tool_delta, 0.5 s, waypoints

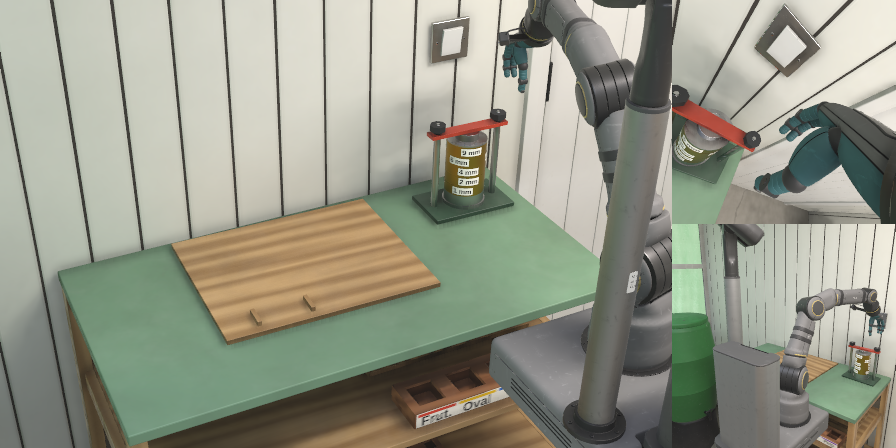R 337 808 1810, 0 100 0, -16 0 99, 58, tips 12 4 104, 18 74 105, 4 74 106. Base. Camera 1096, 0 53 85, 100 1 0

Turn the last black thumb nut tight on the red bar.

done
